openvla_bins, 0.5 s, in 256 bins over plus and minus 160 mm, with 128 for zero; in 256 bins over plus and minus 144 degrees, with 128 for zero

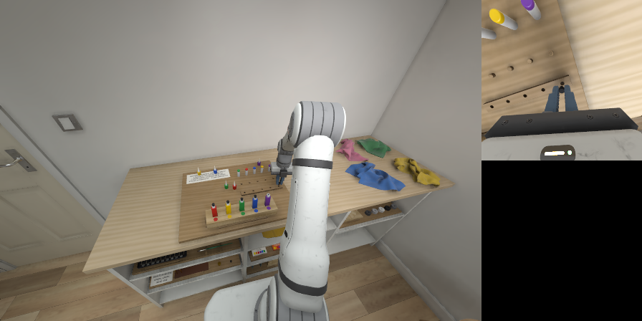R 205 114 854, 0 78 63, 100 1 -2, 10. Base. Camera 679, 0 -79 -62

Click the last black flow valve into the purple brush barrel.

89 113 46 128 123 124 1 128 128 128
